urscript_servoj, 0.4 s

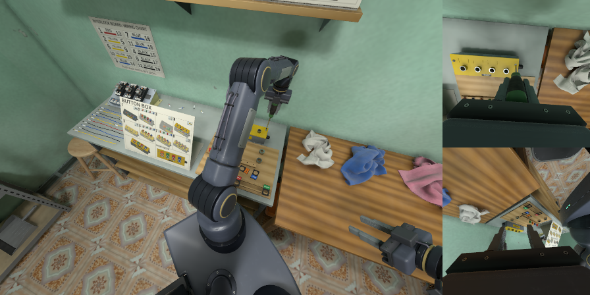R joints 25 24 31 114 18 45 80, 407 -77 1033, 0 70 -71, -100 0 0, 45. L joints 21 42 -6 58 -14 72 17, 549 466 993, 0 -2 -100, 63 -78 2, 29. Torso joints 555. Base. Head 60 55. Camera 9 63 1557, 29 49 -82, 86 -50 0
servoj([0.4438, 0.4257, 0.5370, 1.9831, 0.3112, 0.7861, 1.3976]) # right
rq_move(150) # right
servoj([0.3638, 0.7306, -0.1021, 1.0198, -0.2391, 1.2616, 0.2987]) # left
rq_move(188) # left
set_torso([0.555])
set_base([0.000, 0.000, 0.0000])
set_head([1.0428, 0.9639])

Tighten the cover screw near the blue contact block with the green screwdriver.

servoj([0.2830, 0.7259, -0.2610, 1.0441, -0.1233, 1.2232, 1.1908]) # left
rq_move(255) # left
